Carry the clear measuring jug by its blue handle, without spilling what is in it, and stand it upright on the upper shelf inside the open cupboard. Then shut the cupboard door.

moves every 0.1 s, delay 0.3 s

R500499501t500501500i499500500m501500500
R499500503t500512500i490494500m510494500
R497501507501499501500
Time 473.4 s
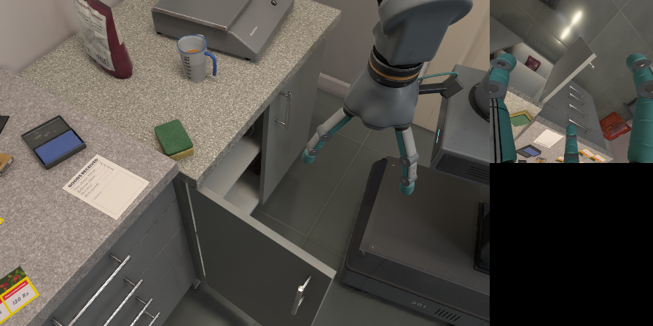C552 R545622345500600500461500408142t500418647i571541647m429541647e609547389

R493503514503499503500t500510499i491495499m509495499
R489505522504498505500t500507499i491495499m509495499
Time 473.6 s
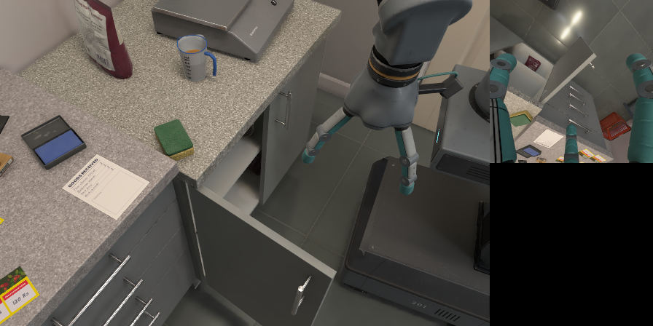C552 R545622345500600500461500408142t500419647i570540647m430540647e609547389

R485508530506498507500t500506500i490495500m510495500
R481511537507498508500t500505500i490494500m510494500
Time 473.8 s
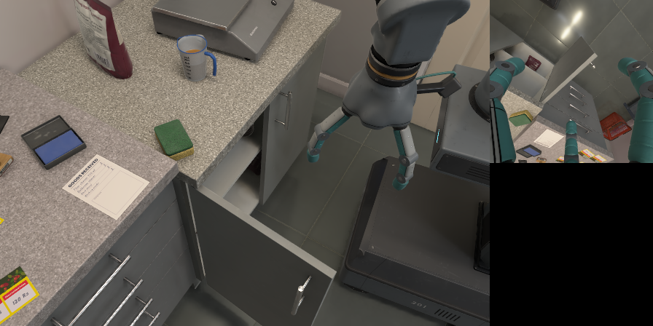C552 R544622346500600501461500408125t500429647i561535647m439535647e609547389

R479512542508497509500t500506500i489494500m511494500
R478513544509497509500t500507500i490494500m510494500
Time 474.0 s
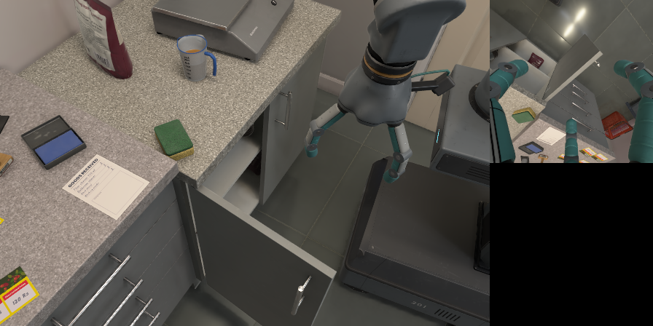C552 R543623349497600503462502408114t500434646i556532646m444532646e609547390

R477512545509496509500t500508500i490494500m510494500
R477512545509496509500t500509500i490494500m510494500
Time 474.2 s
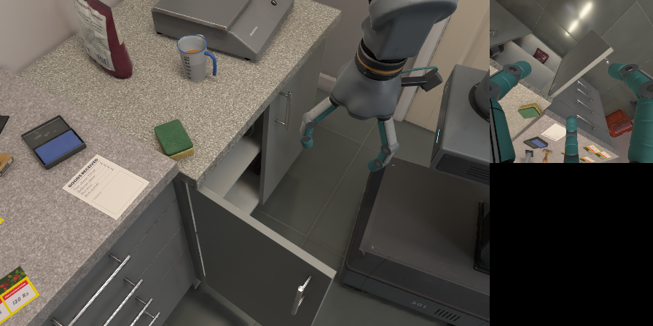C552 R540625355493600507463504407103t500437647i550529647m450529647e609546391

R477512545509496509500t500509500i490494500m510494500
R477512546509496509500t500509500i490494500m510494500
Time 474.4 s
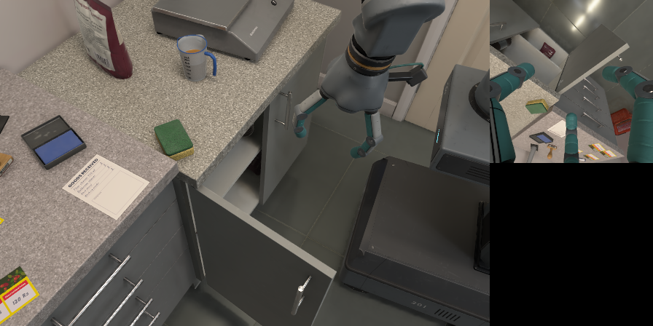C552 R536627362488599511464506407090t500442646i544525647m456525647e609546393

R477512546509497509500t500511500i490494500m510494500
R477512546509496509500t500512500i496497500m504497500
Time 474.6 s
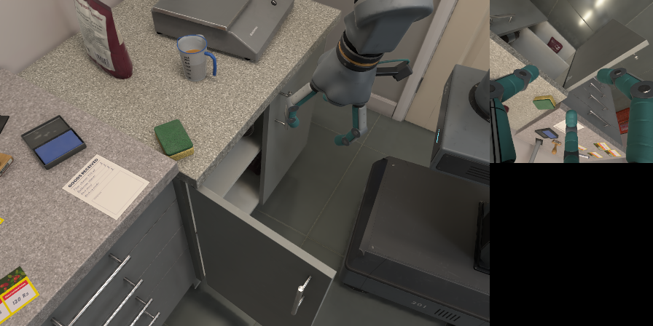C552 R532629369483597515466509406077t500447646i538522647m462522647e609545395

R477512546508496509500t500512500i496497500m504497500
R477512546508496508500t500508500i499500500m501500500
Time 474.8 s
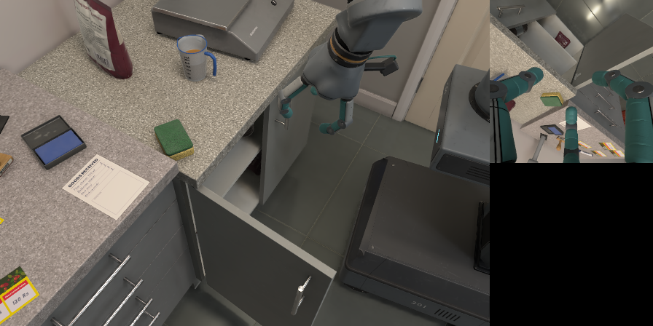C552 R529631376479596520468512406064t500453647i532518647m468518647e609545397

R477512546508496508500t500506498i488493496m512493496
R478512546508496508500t500505500i498499500m502499500
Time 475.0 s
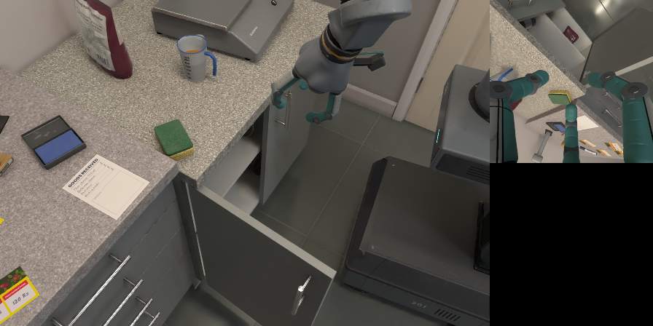C552 R525633383474594524469515406054t500461647i528516647m472516647e608545398

R478511546508495508500t500508498i491495497m510495497
R478511546508495508500t500516495i484491492m516491492
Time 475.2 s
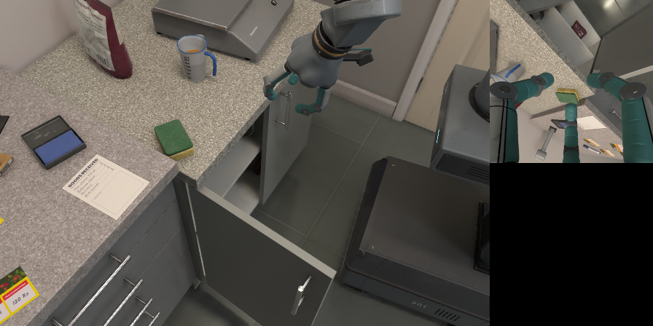C552 R521635390470591527470518406048t500466646i527515647m473515647e607545400

R477511546507495508500t500499501i504502501m496502501
R478512546507495507500
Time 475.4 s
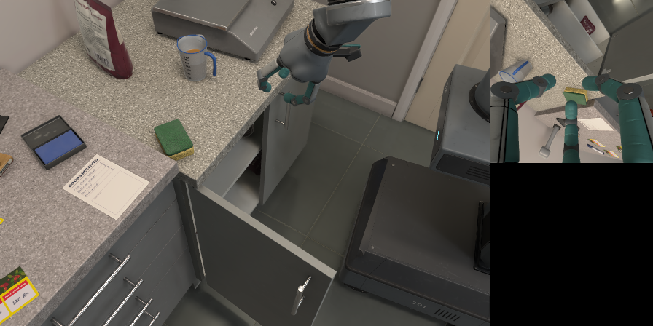C552 R518637397465589530471520406038t500470646i522513645m478513645e606546402

R478512546507495507500i512507505
R478512547506494507500
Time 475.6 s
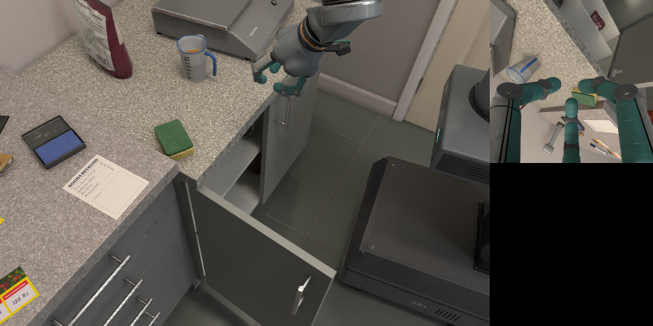C552 R514639404461586532473523406018t500479643i513508641m487508641e605546404

R477511546506494507500
R477512546506494506500
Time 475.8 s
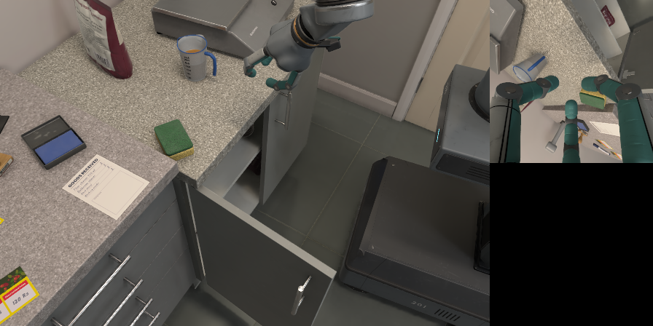C552 R510641412457583534475526407037t500472646i522513645m478513645e603547406

R478514542505494505500
R479515537505493505500
